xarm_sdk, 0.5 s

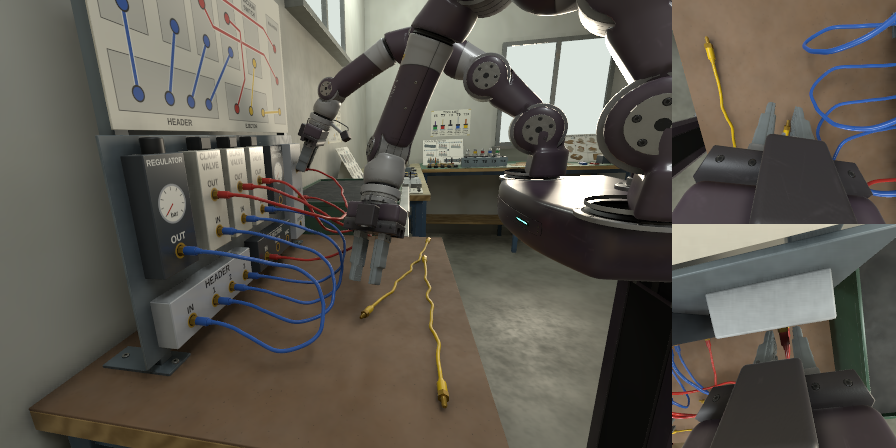R 643 -296 253, 44 0 -90, 0 -100 0, 25. L 405 135 104, 14 41 -90, 95 -33 0, 25. Base. Camera 334 647 330, 22 -94 -25, -98 -21 -4
right.set_servo_cartesian([642.8, -296.1, 253.4, 179.9, -25.9, 0.2])
right.set_gripper_position(230)
left.set_servo_cartesian([404.7, 134.6, 103.8, 179.8, -25.8, 71.0])
left.set_gripper_position(230)
base.move(0.0, 0.0, 0.0)

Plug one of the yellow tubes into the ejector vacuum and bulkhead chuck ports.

right.set_servo_cartesian([620.0, -299.8, 266.7, 179.8, -26.3, -3.8])
left.set_servo_cartesian([405.8, 122.4, 94.1, 179.8, -25.8, 71.0])
